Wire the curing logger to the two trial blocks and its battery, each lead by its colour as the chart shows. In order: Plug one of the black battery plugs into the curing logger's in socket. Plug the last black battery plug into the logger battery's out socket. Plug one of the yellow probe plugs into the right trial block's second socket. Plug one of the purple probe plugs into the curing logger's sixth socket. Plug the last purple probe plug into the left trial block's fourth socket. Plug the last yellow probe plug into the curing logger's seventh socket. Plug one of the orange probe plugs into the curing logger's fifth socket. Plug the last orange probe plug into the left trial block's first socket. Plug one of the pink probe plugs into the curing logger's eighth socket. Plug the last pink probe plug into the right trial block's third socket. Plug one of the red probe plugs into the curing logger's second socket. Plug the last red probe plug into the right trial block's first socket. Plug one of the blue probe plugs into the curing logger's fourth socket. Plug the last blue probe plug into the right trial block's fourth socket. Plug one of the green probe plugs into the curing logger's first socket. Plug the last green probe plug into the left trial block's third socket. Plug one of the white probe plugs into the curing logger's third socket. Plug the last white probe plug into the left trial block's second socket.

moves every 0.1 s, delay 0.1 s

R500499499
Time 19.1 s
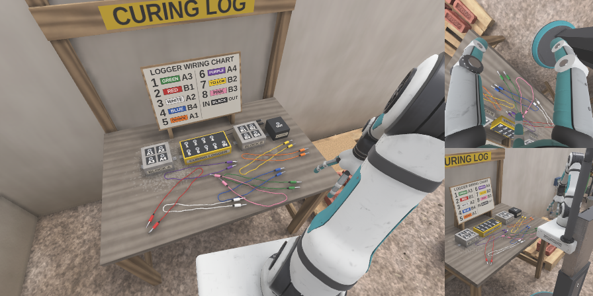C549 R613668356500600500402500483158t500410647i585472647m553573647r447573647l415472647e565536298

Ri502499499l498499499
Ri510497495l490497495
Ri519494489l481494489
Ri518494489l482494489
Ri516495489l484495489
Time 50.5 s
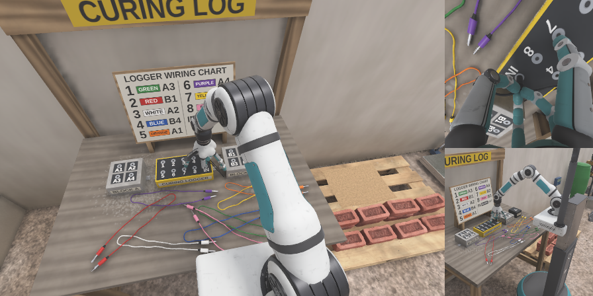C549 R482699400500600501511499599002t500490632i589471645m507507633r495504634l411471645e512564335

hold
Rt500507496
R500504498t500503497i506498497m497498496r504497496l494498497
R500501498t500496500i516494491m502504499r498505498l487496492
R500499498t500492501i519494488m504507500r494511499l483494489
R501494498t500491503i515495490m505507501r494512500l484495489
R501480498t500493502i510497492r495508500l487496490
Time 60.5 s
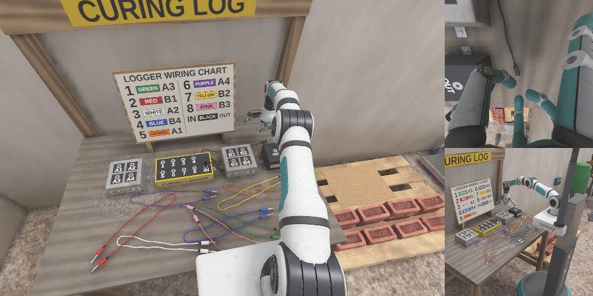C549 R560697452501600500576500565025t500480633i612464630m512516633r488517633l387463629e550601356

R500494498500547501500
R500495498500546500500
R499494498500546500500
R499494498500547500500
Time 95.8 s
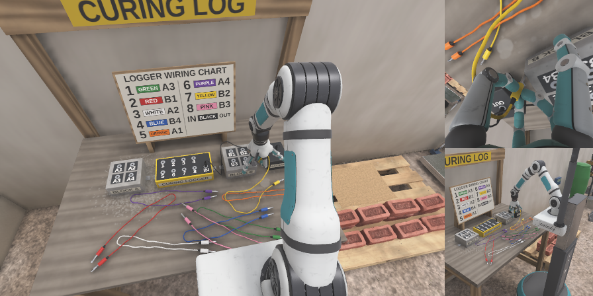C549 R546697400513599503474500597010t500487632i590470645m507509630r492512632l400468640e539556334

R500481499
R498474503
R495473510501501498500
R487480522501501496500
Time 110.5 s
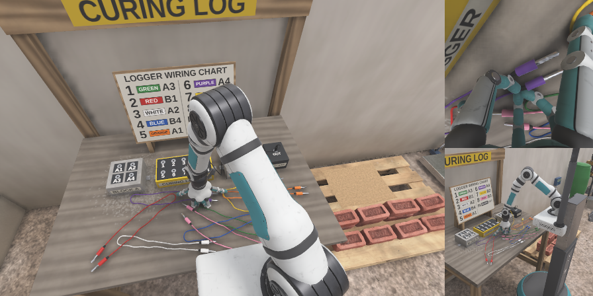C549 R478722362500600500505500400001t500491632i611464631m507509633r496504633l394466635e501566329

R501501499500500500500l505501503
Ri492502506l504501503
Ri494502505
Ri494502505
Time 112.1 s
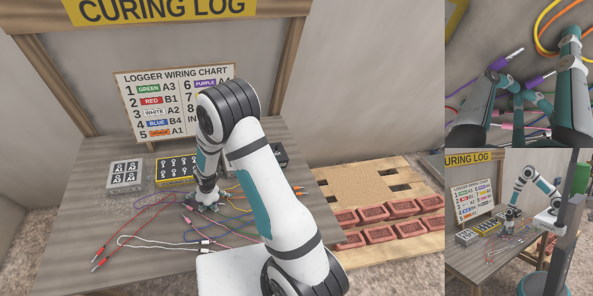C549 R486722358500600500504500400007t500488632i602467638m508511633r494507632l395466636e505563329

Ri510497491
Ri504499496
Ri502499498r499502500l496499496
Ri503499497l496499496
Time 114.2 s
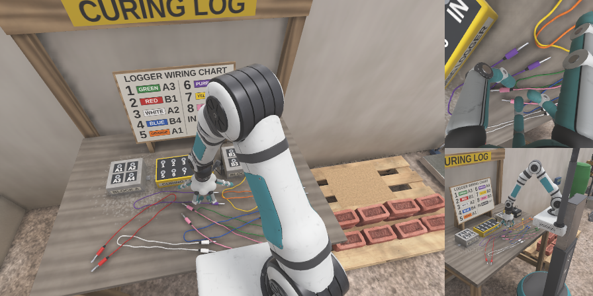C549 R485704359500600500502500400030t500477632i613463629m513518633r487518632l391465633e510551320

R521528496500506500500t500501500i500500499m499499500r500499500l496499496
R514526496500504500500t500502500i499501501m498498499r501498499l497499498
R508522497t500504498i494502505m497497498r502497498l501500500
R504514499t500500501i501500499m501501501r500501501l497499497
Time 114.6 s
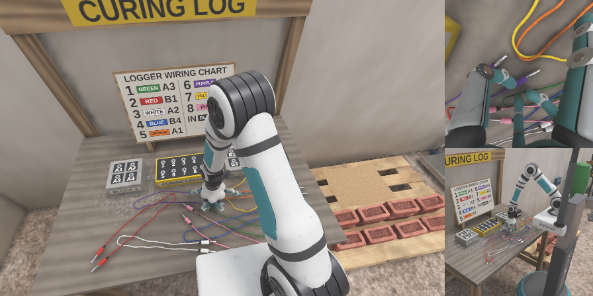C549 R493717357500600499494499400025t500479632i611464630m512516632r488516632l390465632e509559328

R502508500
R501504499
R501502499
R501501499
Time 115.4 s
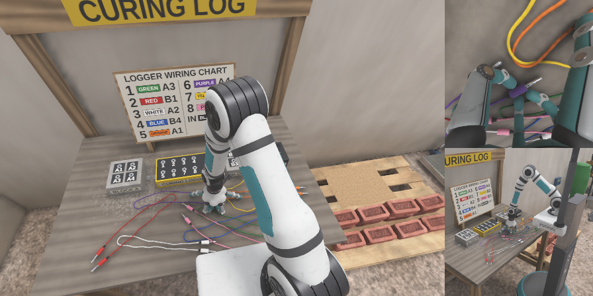C549 R494723357500600500493500400026t500480632i612464629m512517633r488517633l388464630e508562331

Rt500505500m497496500r503496500
Rt500505500m497496500r503496500
Rt500502500m497496500r503496500
Rm499499499r500499499
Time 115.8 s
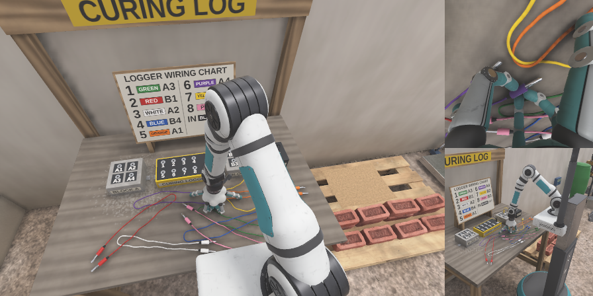C549 R494723357500600500493500400015t500485633i612464629m509513633r491513633l388464630e508562331

Rt500504497i499500501m498497497r502497497l502500501
Rt500507496i497501503m497495496r503495496l506502505
Rt500508495i495502505m496494496r504494496l506502505
Ri494502505m496494496l506502505
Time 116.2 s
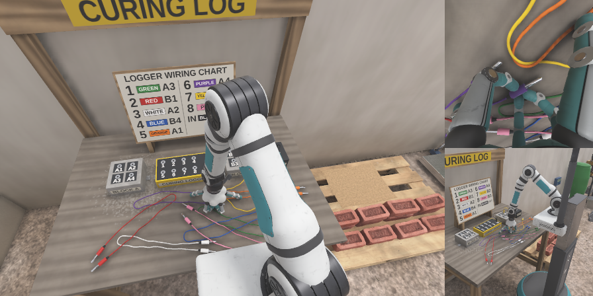C549 R494723357500600500493500400013t500486632i612464630m508512632r491512632l390464631e508562331

Ri494502505l506502505
Rl506502505
Ri494502505l506502505
hold
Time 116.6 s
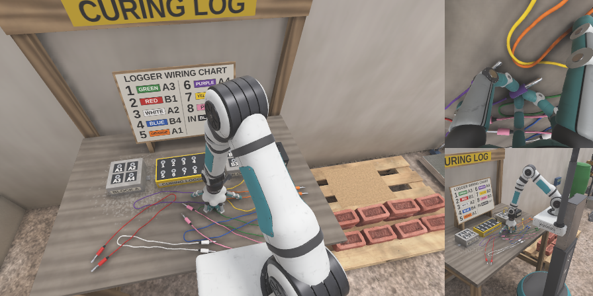C549 R494722357500600500493500400012t500487633i611464631m508512632r492512632l393465634e508562331

hold
R501499499
R501493499e500494501
R501484499i494502505l506502505e500485501
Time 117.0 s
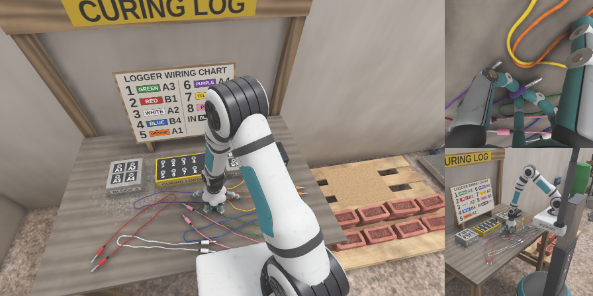C549 R494722357500600500493500400012t500487633i610465632m508512632r492512632l394466635e508562331

R501476500i494502505l506502504e500478500
R501472499i494502504e501475498
R501473499i494502504e501476498
R501478499i493502504l503501502e500479500
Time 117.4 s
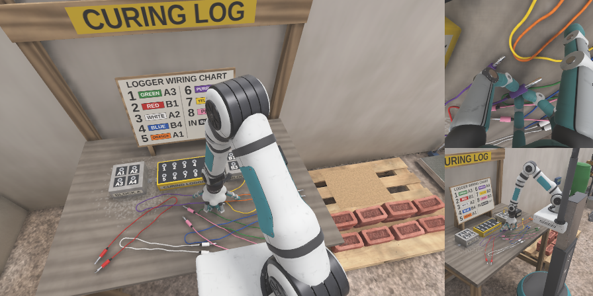C549 R494722357500600500493500400012t500487633i603467637m508512632r492512632l401468640e509560330

R501480499i493502504l504501502e499481501
R501482500i493502504e499482502
R501486500i493502504e498486504
Rl502501501
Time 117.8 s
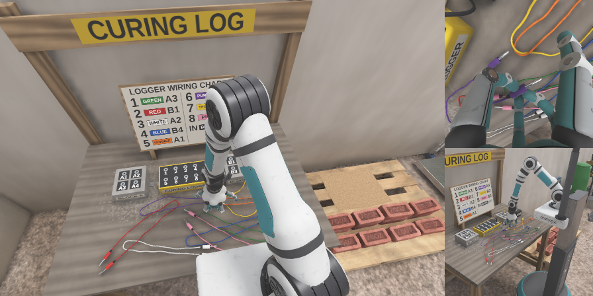C549 R494721357500600500493500400012t500487633i594469643m508512632r492512632l406469643e509561330

hold
Rl503501501
hold
hold
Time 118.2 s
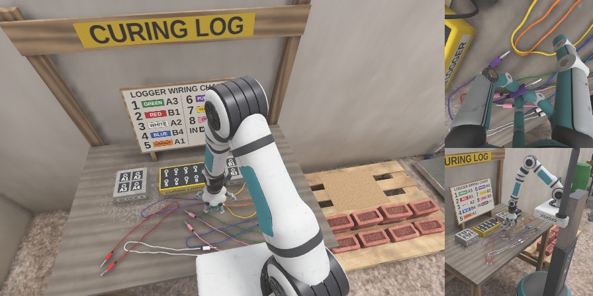C549 R494723357500600500493500400012t500487633i589471645m508512632r492512632l409470644e508563331

Rl502501501 B500501500
B500507500
B500517500
B499528500
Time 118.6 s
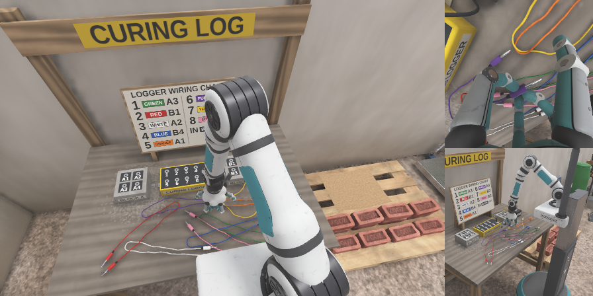C549 R493723357500600500493500400012t500487633i589471645m508512632r492512632l411471645e508563331

B499538500
B499546499
B499552499
B499555500
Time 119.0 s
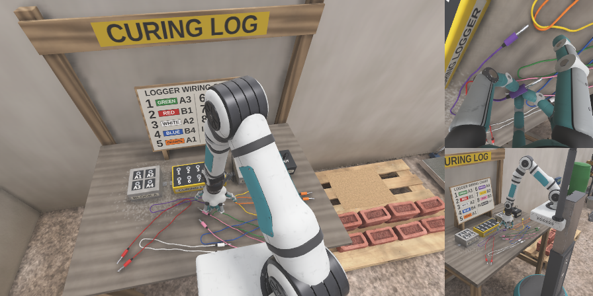C549 R493723357500600500493500400012t500487633i589471645m508512632r492512632l411471645e510563332

B499557500
B499557499
B499554499
B499549500
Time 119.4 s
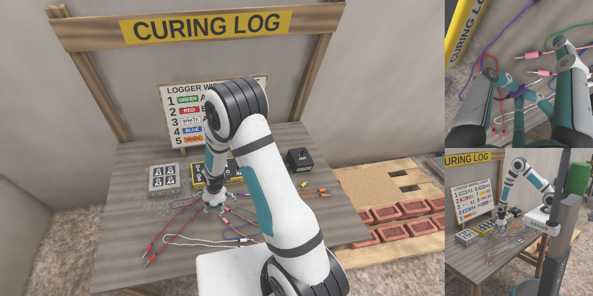C549 R494723357500600500493500400012t500487633i589471645m508512632r492512632l411471645e511562332

B499543500
B499535500
B499526500
B500515500
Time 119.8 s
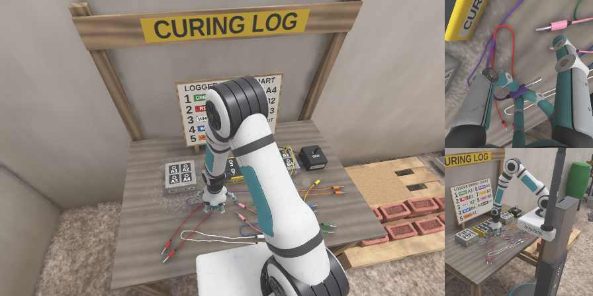C549 R495723357500600500493500400012t500487633i589471645m508512632r492512632l411471645e511562332

hold
hold
hold
hold
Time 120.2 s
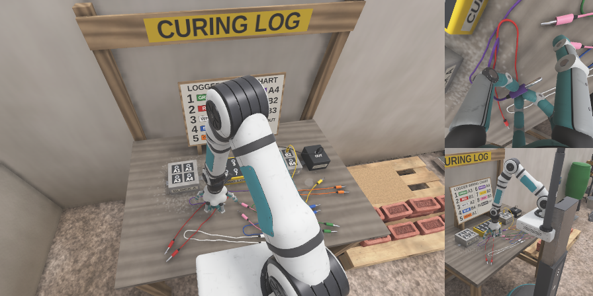C549 R494723357500600500493500400012t500487633i589471645m508512632r492512632l411471645e509562331

hold
hold
hold
hold
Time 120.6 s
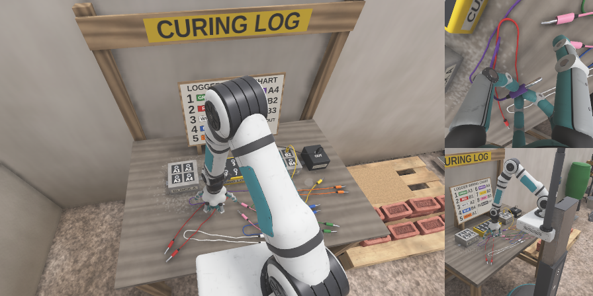C549 R494723357500600500493500400012t500487633i589471645m508512632r492512632l411471645e508562331

R501486500
R500474501500502500500
R500472505500512500500
R499477509500524500500
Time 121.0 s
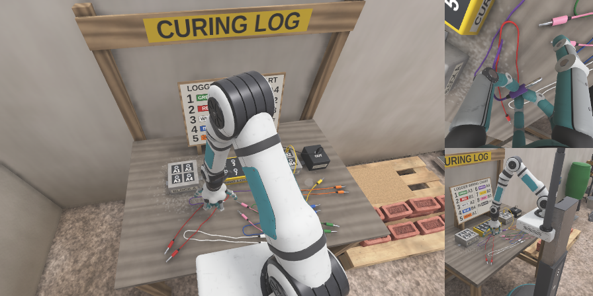C549 R493717357500600500492500400012t500487633i589471645m508512632r492512632l411471645e510558328

R498484512500532500500
R498491512500535500500
R498495511501536499500
R498497510502536497500
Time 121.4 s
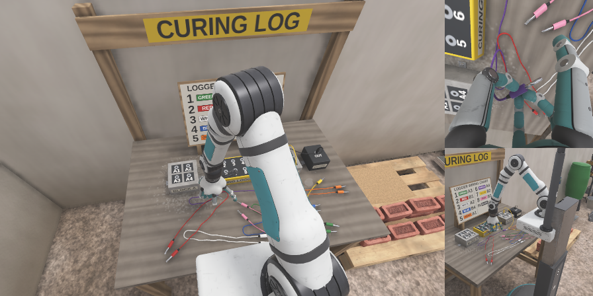C549 R492710363500600500445500417012t500487633i589471645m508512632r492512632l411471645e512555325

R498498510503535495500
R498498509503534494500
R498499509504534494500
R498500509506534494500
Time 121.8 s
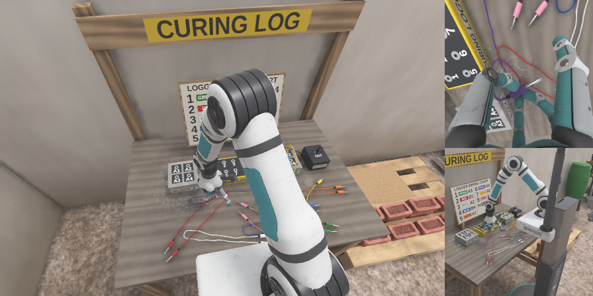C549 R491709367507600502414507450012t500487633i589471645m508512632r492512632l411471645e510556326

R498500509507534494500
R497499509508535494500
R498500508510535493500
R498501508511535493500
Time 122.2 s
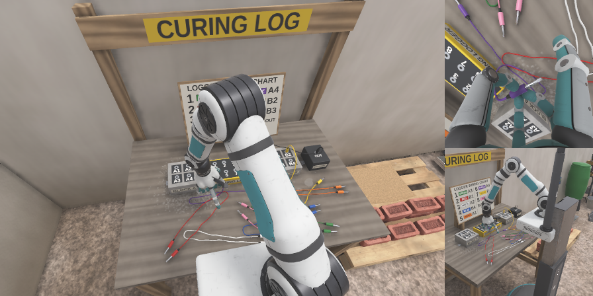C549 R490710372518598505402518500012t500487633i589471645m508512632r492512632l411471645e506559326

R498501509512534494500
R498501509513534494500
R498501510514534494500
R497501510516533494500
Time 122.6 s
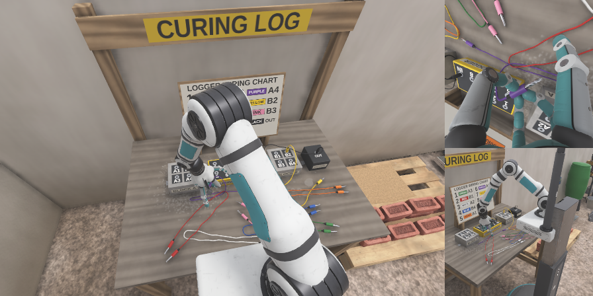C549 R489710376532594509418523552012t500487633i589471645m508512632r492512632l411471645e501564327

R497502511517532494500
R497503512518531494500
R497506516516527495500
R495510520514521497500
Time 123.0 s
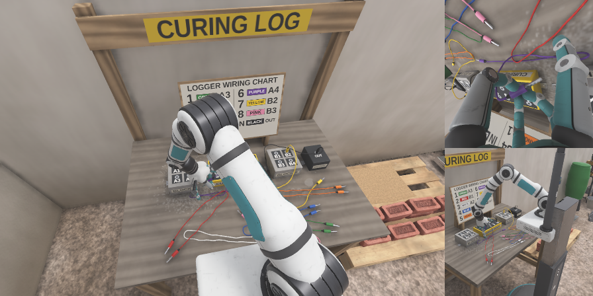C549 R488711381546588512454511588012t500487633i589471645m508512632r492512632l411471645e495571329

R495514521509513498500
R495518518
R496518512
R497516504
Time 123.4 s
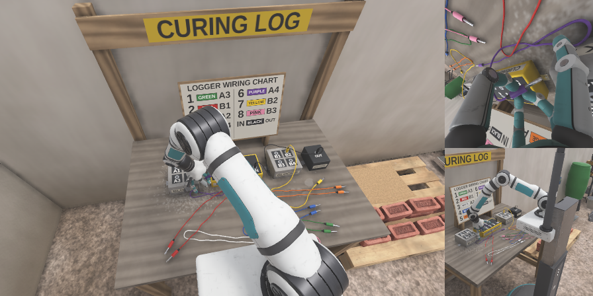C549 R486718390552584513475500597012t500487633i589471645m508512632r492512632l411471645e492583334

R495509499500500503500
R492500497499500505500
R493493496498500508500
R494490497497500512500
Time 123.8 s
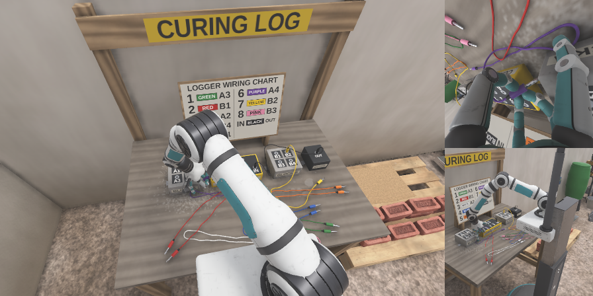C549 R483722391548587512474500597011t500487633i589471645m507512632r492512632l411471645e491586335

R494490498496500515500
R495492498496500516500
R494493497496500516500
R494493497496500515500
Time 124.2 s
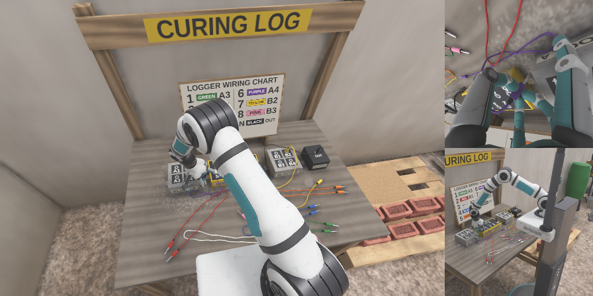C549 R479719390531595508474500597012t500487633i589471645m506512633r493512632l411471645e496578335

R495494497496500513500
R496495498497500510500
R499490499498500506500
R502482500m498499499r503494496
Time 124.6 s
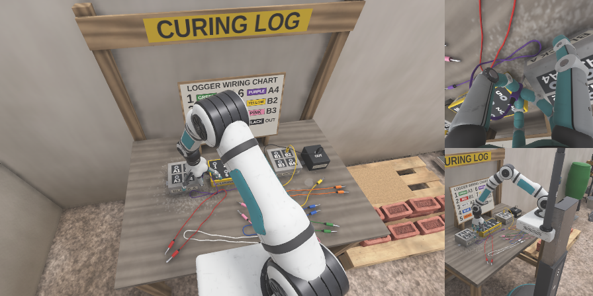C549 R476717389511599503474500597009t500487633i589471645m506509631r492511632l411471645e501573335

R511478503
R522478506500500499500
R534485511501501498500
R543493515501501497500
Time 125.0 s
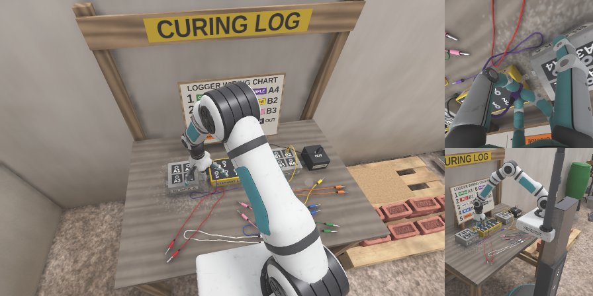C549 R482708392511599503475500597009t500487633i589471645m506509631r492511632l411471645e506567333

R547498517501501496500
R547499517501500496500
R544501515501500496500
R540502514501501497500
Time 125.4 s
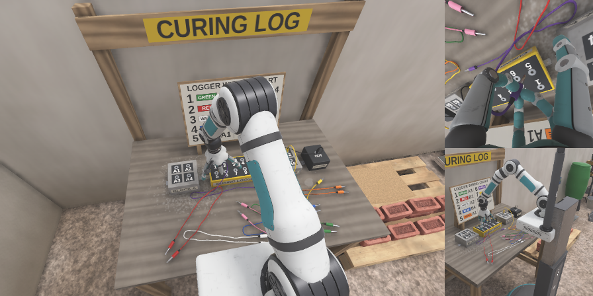C549 R502708399516599504475500597009t500487633i589471645m506509631r492511632l411471645e514566336

R529507510
R516513505
R507512502500500499500t500507494m498500500r503494495
R504506500
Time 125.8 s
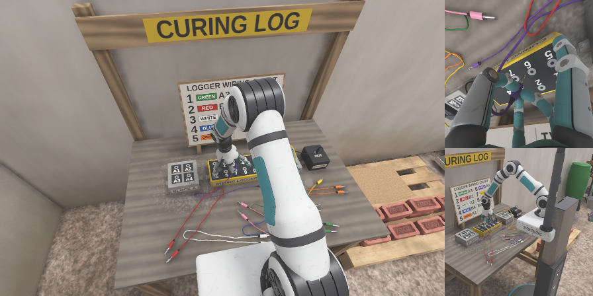C549 R512712402518598504476500597009t500487633i589471645m506509631r492511632l411471645e519569340

hold
hold
R501499499
hold
hold
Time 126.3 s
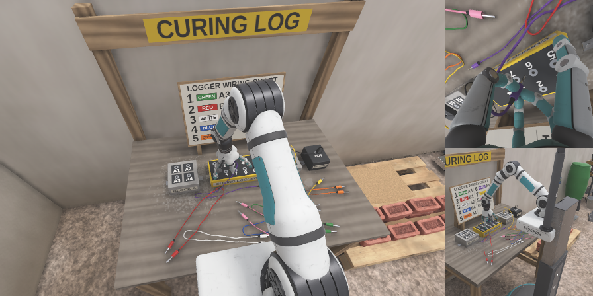C549 R513713403519598504476500597010t500488632i589471645m506510632r491511632l411471645e520570341

hold
R493507502500500501500
R487514505500500503500
R491513506
R499508504
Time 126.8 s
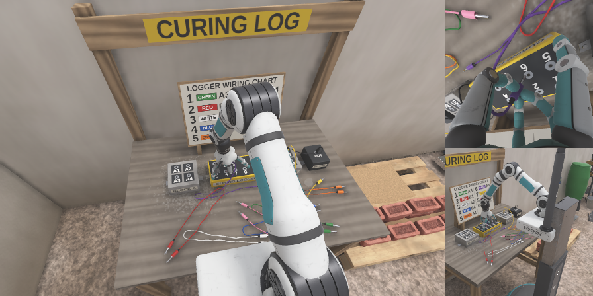C549 R509716404517598504476500597010t500488632i589471645m505510632r491511632l411471645e518573343

R503505502
R503504502
R500502501
R498501499
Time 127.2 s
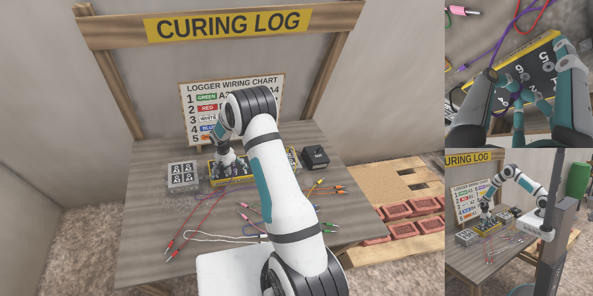C549 R509720406516599504476500597010t500488632i589471645m506510632r491511632l411471645e518576344

R496502498500500501500
R495502498500500502500m499496496
R495503499499500503500
R496503499499500503500
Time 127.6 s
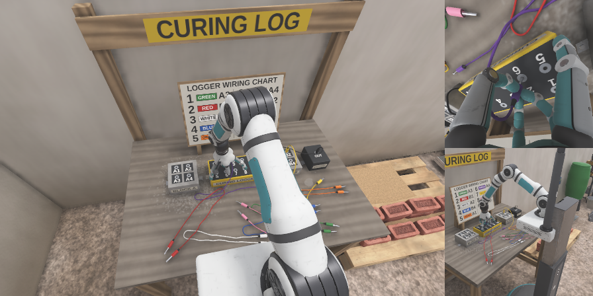C549 R508720406515599504476500597010t500488632i589471645m506510632r492512632l411471645e517577345

R499502499
Rm498498499r503493496
hold
hold
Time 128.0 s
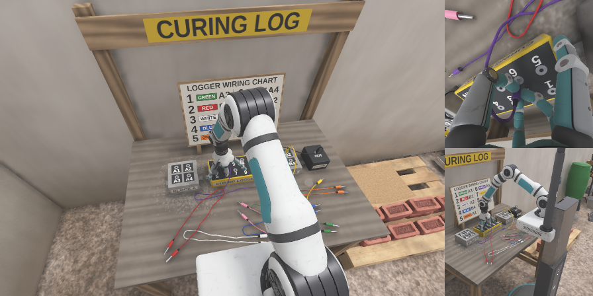C549 R506721405513599503476500597009t500488632i589471645m506509630r492512632l411471645e517577345

R501503499500500503500t500510493i502500499m495496496r505490493l498499499
R501505499499500505500t500513489i501500499m493494493r507487490
R502506499499500505500l499499499
R502506499499500504500t500510492m495495495r506490492
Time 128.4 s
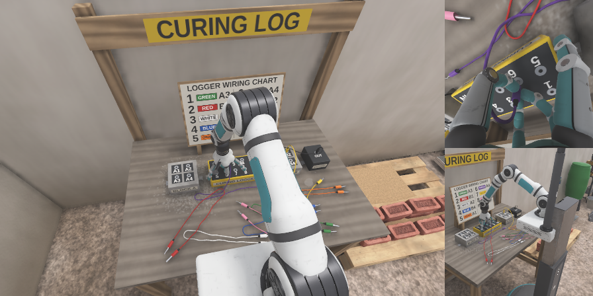C549 R506722405508600502476500597009t500488632i590471645m505509630r492512632l410471645e518578346

R502503499499500503500t500504498m499498499r502496498l501500500
R502499499t500499500m501500500r500501500
R503492499500500503500m501501500
R503485499499500504500t500499500r499501500
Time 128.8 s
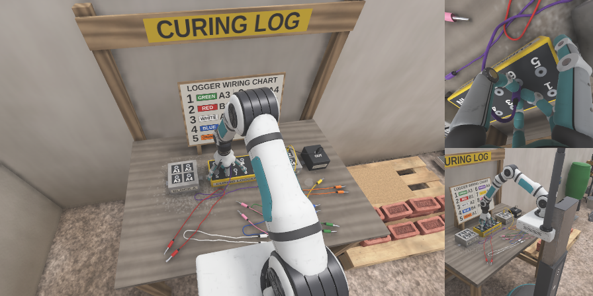C549 R506722405505600501476500597010t500487632i590471644m506509631r491512632l411471645e520578346

R503480499499500503500t500499500i500500501m500502500r499501500
R502481499500499502500t500497499m501503500r498502500
R501489499t500496499i502499499m502503500l497499499
R501496499500500501500t500497500i511496493m503503501l487496493
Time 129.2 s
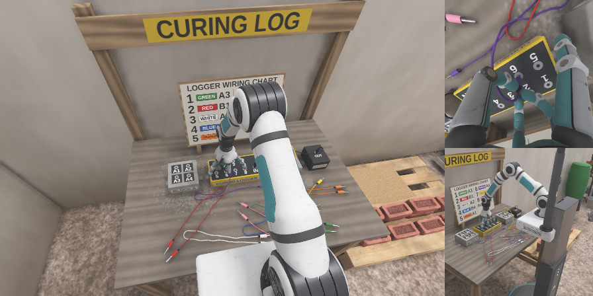C549 R506715405501600501476500597015t500484632i591471645m507511631r490514632l411471645e522573344

Ri513496492l486496492
Rt500501501i519494486m501500502r500499501l480494486
Rt500504501m498497502r502496501
Rm498497501
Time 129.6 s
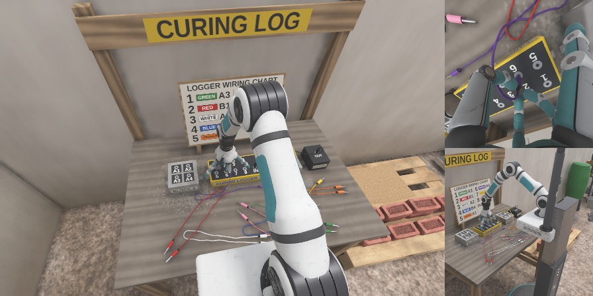C549 R506715405500600500476500597018t500483632i607465634m509513632r489514633l392465634e523572343

Rt500505500m497496500r503496500
Rt500505500m497495500r504496500
Rt500505500m497495500r504496500
Rt500505500m496495500r504495500
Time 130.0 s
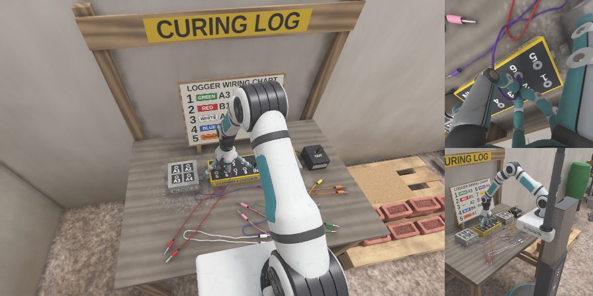C549 R506715405500600500476500597008t500488633i612464630m507509633r492510633l387463629e523572343

Rt500505500m495495501r504495500
R501500499t500501500m495494500r502499499
R501504499t500504497m496496497r504496496
R501508499t500506496i498501502m495495496r505495495l502500501
